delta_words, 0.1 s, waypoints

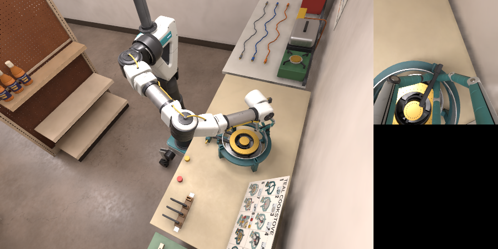R 285 1040 657, 30 95 11, 27 3 -96, 3, tips 0 -12 199, 6 4 197, -3 4 199. Base. Camera 1222, -12 82 56, 99 14 0

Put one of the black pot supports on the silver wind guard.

R down 9 near 1 tipaway 0 open 3t500515494i487492494m515486491 B500501500
